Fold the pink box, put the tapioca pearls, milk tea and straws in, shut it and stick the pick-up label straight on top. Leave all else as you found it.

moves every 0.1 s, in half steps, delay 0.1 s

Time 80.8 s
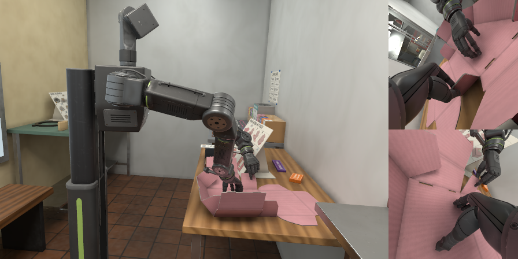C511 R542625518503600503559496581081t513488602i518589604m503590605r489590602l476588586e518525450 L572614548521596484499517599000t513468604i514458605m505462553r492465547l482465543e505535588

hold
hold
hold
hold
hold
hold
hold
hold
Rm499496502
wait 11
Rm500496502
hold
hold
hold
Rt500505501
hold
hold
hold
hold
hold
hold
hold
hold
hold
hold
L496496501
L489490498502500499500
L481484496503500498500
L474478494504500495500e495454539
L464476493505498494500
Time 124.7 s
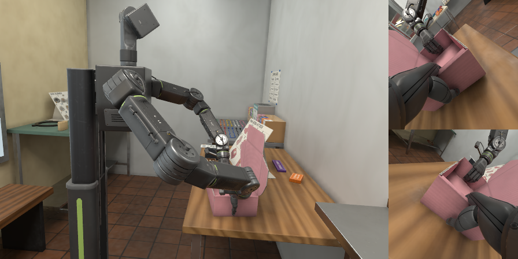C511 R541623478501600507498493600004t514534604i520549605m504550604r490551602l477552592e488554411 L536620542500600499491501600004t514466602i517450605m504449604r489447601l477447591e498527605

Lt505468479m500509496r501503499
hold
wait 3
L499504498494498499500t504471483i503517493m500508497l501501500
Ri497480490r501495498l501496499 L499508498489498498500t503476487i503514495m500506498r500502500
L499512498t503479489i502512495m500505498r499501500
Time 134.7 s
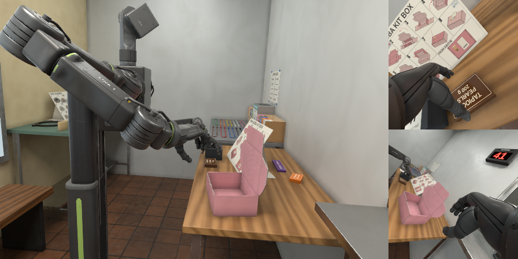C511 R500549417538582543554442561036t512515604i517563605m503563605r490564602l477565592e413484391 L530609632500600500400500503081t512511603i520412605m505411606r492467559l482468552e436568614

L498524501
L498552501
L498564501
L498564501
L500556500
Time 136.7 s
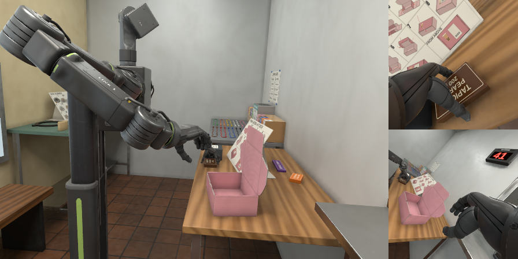C511 R500549416538582543554442561036t512515604i517563605m503563605r490564602l477565592e413484391 L529624633500600500400500503081t512511603i520411604m505411606r492467556l482467550e437572610

Lt500495502i500505501m500505500
hold
Lt500496501i500505500m500504500
Lt500501500i500499500m500504500
Lm500504500
Lm500504500
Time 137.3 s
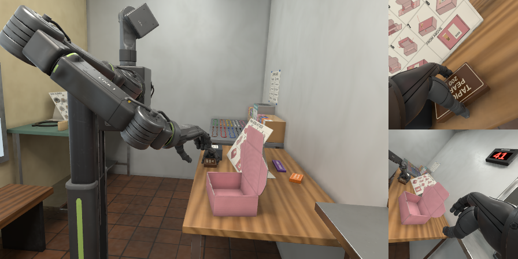C511 R500549417538582543554442561036t512515604i517563605m503563605r490564602l477565592e413484391 L529624633500600500400500503080t513508604i520414605m505418606r492467556l482467550e437572610

Lm500504500
Lt500494502i500503501m500502500
Lt500486503i500506502m500505500r500500498l500500498
Lt500480503i499510502m500508500l501500498
Lm500509500r500500497
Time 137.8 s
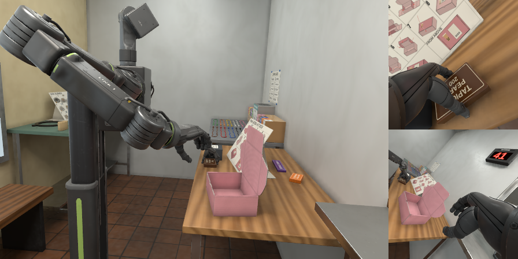C511 R500549416538582543554442561036t512515604i517563605m503563605r490564602l477565592e413484391 L529624633500600500400500503074t512504605i520416606m505419606r492467554l482467549e437572610

Li499510501m500510499l501500498
Lr500500498
Li500508501m500511499r500500498l500500498
hold
Lt500484502i500506501r500500498l500500498
hold
Lr500500498l500499498
hold
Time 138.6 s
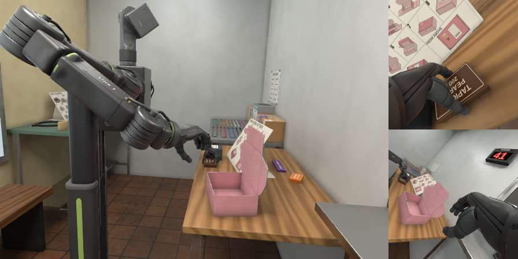C511 R500549417538582543554442561036t512515604i517563605m503563605r490564602l477565592e413484391 L529624633500600500400500503072t513504605i520418606m505420605r492467549l482466544e437572610

hold
L500488500r500499499l500499499
L499474498
L498446497500502500500
L497424488500504500500
L493418461500516500500r500499499l500499499
L490430429500528500500
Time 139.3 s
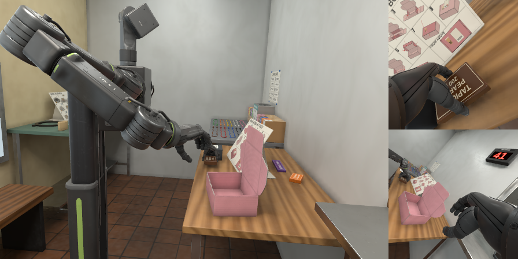C511 R500549417538582543554443561036t512515604i517563605m503563605r490564602l477565592e413484391 L529616632500600500400500504072t513504605i520418606m506420605r492466548l482465544e435570612

L487446400500538500500
L485458382500546500500
L484466373500550500500t500485502m499511500r499499499
L483468369498552501500e493496504
L482470367498552501500e501496504
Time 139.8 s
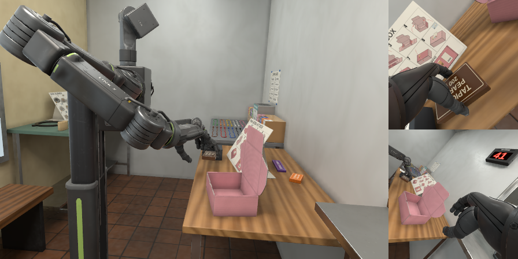C511 R500549417538582543554443561036t512515604i517563605m503563605r490564602l477565592e413484391 L527607613500600501404500529072t513504605i520418606m505420605r492465547l482464543e432569613

L484470366497552499500e508498504
L485472365497552499500
L491472366499552498500e532494507
L497474367498552501500e547490512
L504478367498554501500e563484515
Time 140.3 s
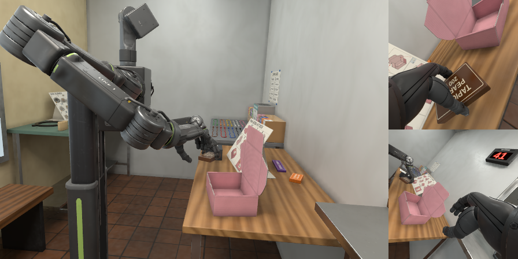C511 R500549416538582543554443561036t512515604i517563605m503563605r490564602l477565592e413484391 L525602588500600501419500559072t513504605i520418606m505420606r491464547l482464543e436569614

L512482368498554501500e580484511
L520486370497554499500e594482504
L530488370497552499500e606484493
L536490372497552499500t499485502r500499500e615486480
L540492371499552498500e622482470
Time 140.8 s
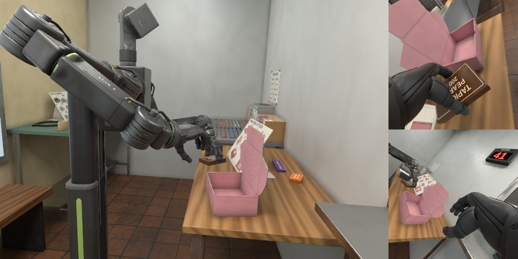C511 R500549416538582543554443561036t512515604i517563605m503563605r490564602l477565592e413484391 L528599563500600500444500583072t513504605i520418606m505420606r491464547l481464543e453566614

L540492371500552500500e627476462
L543492371500552500500e627472452
L543492371499552498500e625470439
L543490371499552498500e624464430
L540490378499550498500e617454427
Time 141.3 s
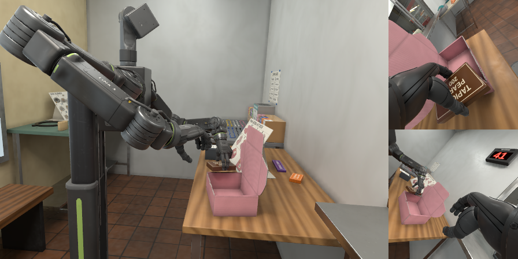C511 R500549416538582543554443561036t512515604i517563605m503563605r490564602l477565592e413484391 L536598538499600500475500597072t512504605i520418606m505420606r491464547l482464543e477561604

L530492409499536498500e588460445
L517494447499522498500
hold
hold
hold
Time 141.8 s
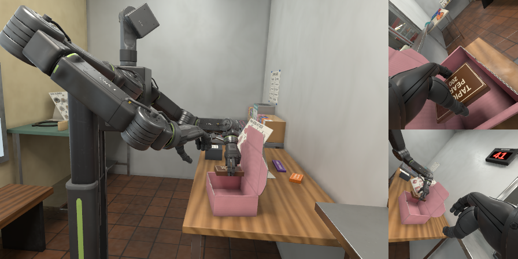C511 R500549416538582543554442561036t512515604i517563605m503563605r490564602l477565592e413484391 L541597524500600500495500600072t512504605i520418606m505420606r491464547l482464543e488556597

hold
L498528501
L498558501
L497586502
L497598502
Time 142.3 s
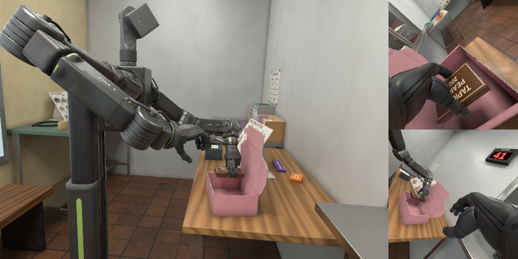C511 R500549416538582543554442561036t512515604i517563605m503563605r490564602l477565592e413484391 L541602524500600500495500600072t512504605i520418606m505420606r491464547l482464543e487559596

L497600502
L497592502
L496574501
L497554502
L496532501
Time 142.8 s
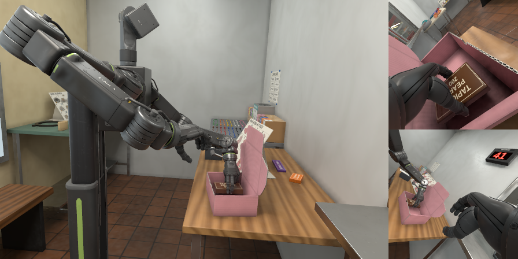C511 R500549416538582543554442561036t512515604i517563605m503563605r490564602l477565592e413484391 L541620524500600500495500600072t512504605i520418606m505420606r491464547l482464543e484564591

hold
Lt500486502i500507502m500511500
hold
hold
hold
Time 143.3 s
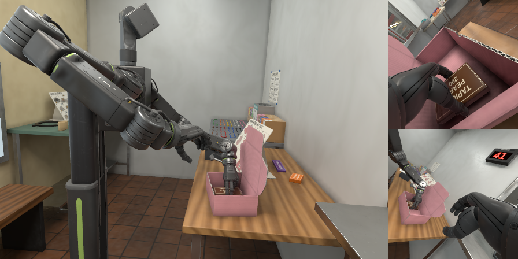C511 R500549416538582543554442561036t512515604i517563605m503563605r490564602l477565592e413484391 L541623524500600500495500600073t512505605i520417606m505420606r491464547l482464543e484564591

Lt500489502i500506501m500507500
Lt500496501i500502500m500502500
Lt500501500i500499500m500499500
Li500498500m500499500
Lm500499500
Lt500499500
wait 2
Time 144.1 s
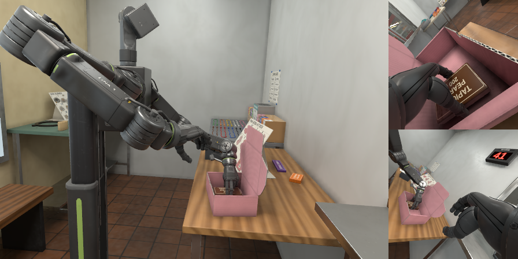C511 R500549416538582543554442561036t512515604i517563605m503563605r490564602l477565592e413484391 L541623524500600500495500600078t512507604i520415606m505418606r491464547l482464543e484564591

Lt500498500
R502496503497500499500 L499496503t500498501
R522488507488492496500 L499478503
R544480511477482491500 L499452503
R562472516468474488500 L498414501
R573468518464470486500 L498382501i500501500
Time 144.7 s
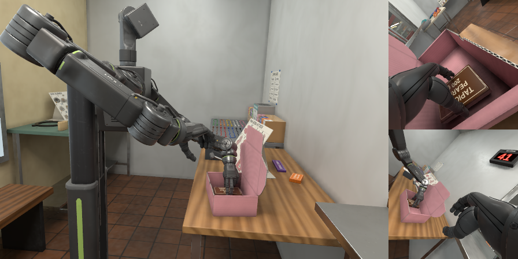C511 R505547417537584538548447570036t512515604i517563605m503563605r490564602l477565592e417484390 L541617524500600500495500600076t512506605i520416606m505418606r491464547l482464543e485563593

R576466519461468485500 L492368513497498499500t500501500m500496500r500500501l500501501
R577466520461468485500 L481368530494494499500i500499500r500502505l500502504
R575466521461468485500 L460386559489486495500i500498499r500501503l501503504
R575466521463468484500 L442404585484478494500t501501500r500502505l500501503
R574466520463468484500 L429420606480472492500i500498500r500500503l500500501
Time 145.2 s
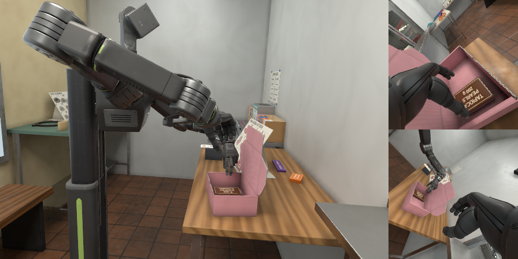C511 R520541420538589524527464590036t512515604i517563605m503563605r490564602l477565592e431483387 L537594530503600496489504599079t512507604i520416605m505414606r491465551l482467546e481556606

R574466520462468483500 L423428615477470491500l500500501
R576466519460470484500 L421430619476470490500m500500499r500500502l501500501
R576468519460470484500 L420432620476470490500r500501502l501500501
R576468519461470485500 L418432621476470490500r500500501l500500501
R572468517463470484500 L418432618477470491500r500500501l500500501
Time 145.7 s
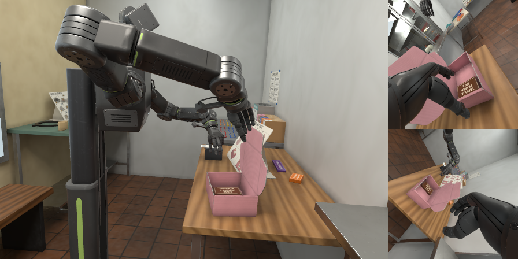C511 R535536423542590509504488599036t512515604i517563605m503563605r490564602l477565592e446484385 L523581552512598482470521593081t513507604i520414605m505414605r492466555l482467548e456544629

R552476513475478488500e561504504 L423436611479472490500r500500501l500500501
R530484509484486491500e536504502 L429438599480476492500l500500501
L434442595483476492500e417278520
L436442602484472491500l501500501e412306495
L435440614484466491500e385352477
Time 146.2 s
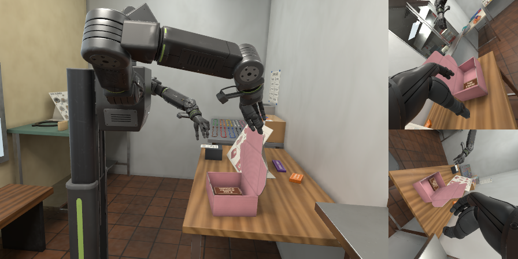C511 R542533424546589503494500600036t512515604i517563605m503563605r490564602l477565592e454485386 L509569570520594471459535584081t513507604i520414605m505414605r492466556l482467549e435506639

L431436627480462489500
L427432627477462487500
L423432625475464485500
L422432623477466487500
L422432621475466488500
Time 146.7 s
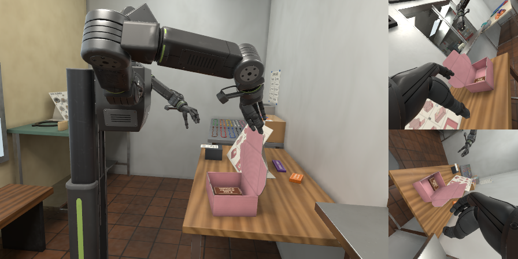C511 R542532424547588503493500600036t512515604i517563605m503563605r490564602l477565592e454485386 L496557593534587465444549567081t513507604i520414605m505414605r492466556l482467550e409489631

L431440608479470490500
L450458575
L470476542492488496500
hold
hold
